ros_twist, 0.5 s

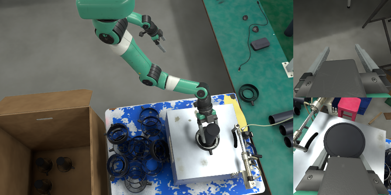R 433 -473 983, 25 -66 -71, -94 -35 0, 61. L 238 199 799, 48 0 -88, 0 -100 0, 80. Base. Camera 131 -884 2257, 0 44 -90, 100 1 0

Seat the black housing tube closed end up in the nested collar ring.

right_twist: {linear: {x: -0.006, y: -0.001, z: 0.000}, angular: {x: 0.00, y: 0.00, z: -0.46}}
right_gripper: {position: 0.051}
left_twist: {linear: {x: 0.000, y: 0.000, z: 0.000}, angular: {x: 0.00, y: 0.00, z: 0.00}}
left_gripper: {position: 0.080}
cmd_vel: {linear: {x: 0.000, y: 0.000}, angular: {z: 0.000}}
